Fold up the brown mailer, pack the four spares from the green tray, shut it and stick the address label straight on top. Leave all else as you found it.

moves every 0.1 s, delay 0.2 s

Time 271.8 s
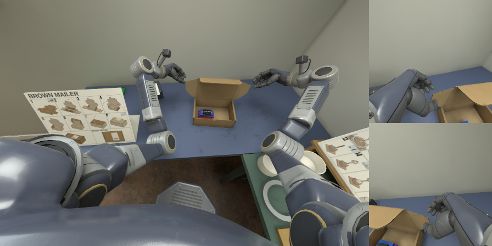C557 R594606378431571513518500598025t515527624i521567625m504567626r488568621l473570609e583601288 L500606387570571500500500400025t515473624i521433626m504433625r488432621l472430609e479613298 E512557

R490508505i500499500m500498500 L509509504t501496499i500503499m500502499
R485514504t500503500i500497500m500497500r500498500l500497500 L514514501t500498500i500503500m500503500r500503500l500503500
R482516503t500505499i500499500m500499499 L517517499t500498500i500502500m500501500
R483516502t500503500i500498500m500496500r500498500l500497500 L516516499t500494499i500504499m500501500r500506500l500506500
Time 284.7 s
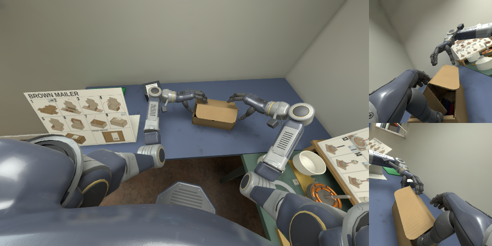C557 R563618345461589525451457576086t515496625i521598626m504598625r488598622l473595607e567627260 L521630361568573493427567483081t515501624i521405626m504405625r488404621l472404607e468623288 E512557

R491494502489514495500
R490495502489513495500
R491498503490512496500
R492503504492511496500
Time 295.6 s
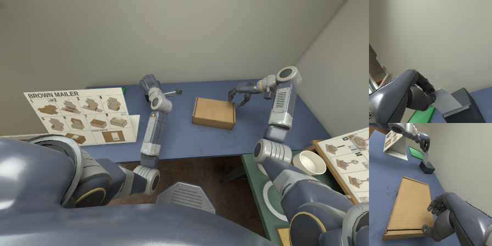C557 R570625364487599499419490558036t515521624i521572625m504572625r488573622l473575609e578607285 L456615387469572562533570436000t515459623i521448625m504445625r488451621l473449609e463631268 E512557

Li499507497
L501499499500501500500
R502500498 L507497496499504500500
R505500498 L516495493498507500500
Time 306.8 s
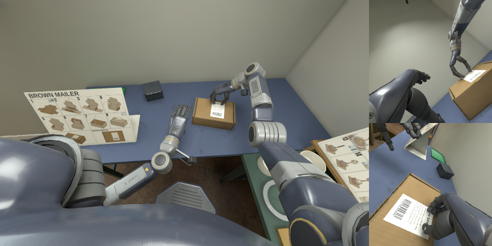C557 R552638375499600496404500529030t515525625i521569625m505570625r488570622l473572609e571594298 L501624335522561576475579444096t515512623i521395624m504394625r487394621l472396602e418621237 E512557

R502495498 L487500502
R501492495 L496500500
R498493487
R497497478
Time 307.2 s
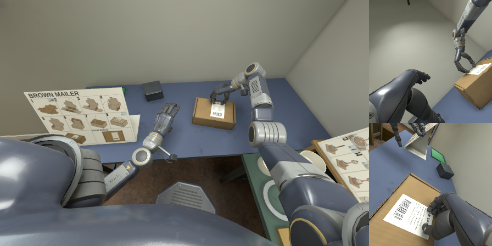C557 R552638374499600495404501529030t515524625i521569625m504569625r488570622l473572609e571594298 L489623337527561574471579446096t515512623i521395624m504394625r487394621l472396602e410614230 E512557

R495500471
R495502473
R497505483
R499508493
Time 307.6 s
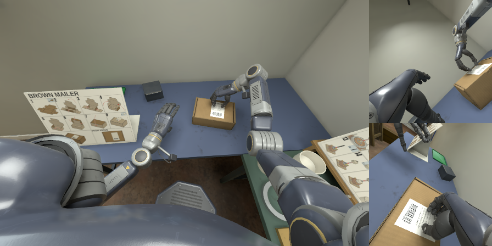C557 R551636367499600496404501529030t515524625i521569625m504569625r488570622l473572609e571604291 L488623337527561575472579446096t515512623i521395624m504394625r487394621l472396602e410614230 E512557

R500510497
R500508498
R501504498m500501501
R501500499
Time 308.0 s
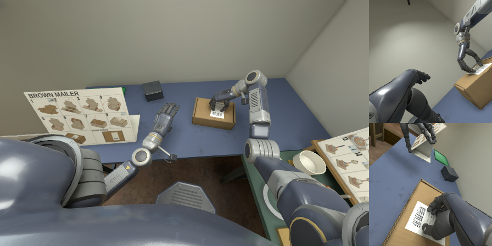C557 R550639362499600496404500529029t515524625i521569625m504568624r488570622l473572609e570608288 L488623337527561575472579446096t515512623i521395624m504394625r487394621l472396602e410614230 E512557

R501494499
R500491495m500501501
R498492487
R497498482
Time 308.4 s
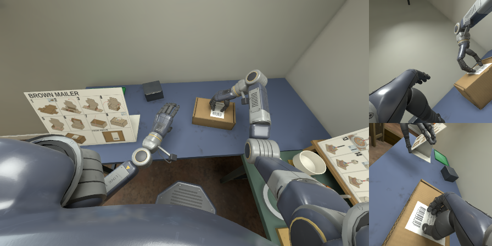C557 R550638362499600495404501529030t515524625i521569625m504569625r488570622l473572609e570608288 L488623337527561575472579446096t515512623i521395624m504394625r487394621l472396602e410614230 E512557

R497503483
R498506489
R499510495
R500509499
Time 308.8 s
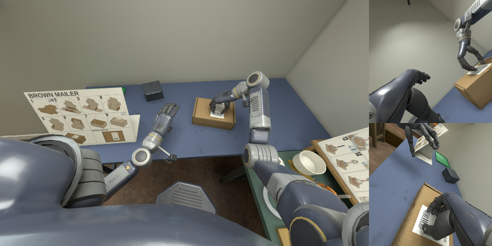C557 R549636357499600495404501529030t515524625i521569625m504570626r488570622l473572609e570612284 L488623337527561575472579446096t515512623i521395624m504394625r487394621l472396602e410614230 E512557

hold
R502499499
R503490499
R511483498500503500500t500493500i500507500m500509501r500507500l500507500
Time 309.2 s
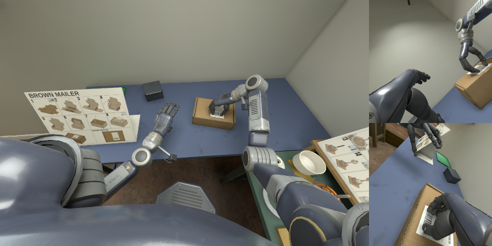C557 R548639356499600496404500529030t515524625i521569625m504569624r488570622l473572609e570613283 L489623337527561575472579446096t515512623i521395624m504394625r487394621l472396602e410614231 E512557

R525480495501506502500t500484500i500516500m500516500r500512500l500516500
R538484493502509504500t500477500i500523500m500518500r500521500l500522498e517501493
R546487492502512504500t500474500i500525500m500522500r500518500l500522494
R549488492502512504500t500478498i500521498m500522499r500522499l500515494
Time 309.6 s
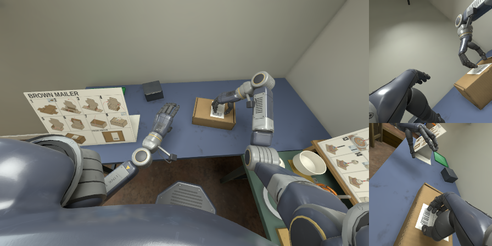C557 R554633354498600496406499533044t515518625i521576626m504578626r488576622l472580610e572613282 L488623337527561575472579446096t515512623i521395624m504394625r487394621l472396602e410614230 E512557

R550488492502512504500t500486498i500512498l500510495
R545489492502511504500
R536491493502509503500r500505500
R524493495501506502500
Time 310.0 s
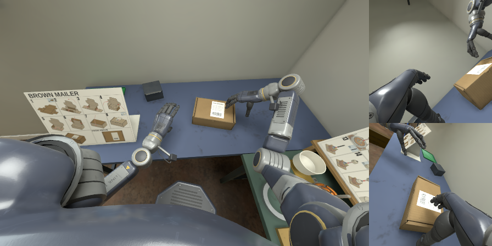C557 R574628352491600500413492549096t515490624i521604625m504604625r488602622l472602603e579613279 L488623337527561575472579446096t515512623i521395624m504394625r487394621l472396602e410614230 E512557

hold
R501499499
R499500500500500499500
hold
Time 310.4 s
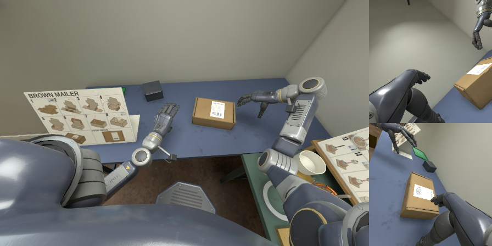C557 R585625350487599503419488557096t515488623i521606624m504606625r488607622l472604602e583612277 L488623337527561575472579446096t515512623i521395624m504394625r487394621l472396602e410614231 E512557

L500500499
hold
L500500498
hold
hold
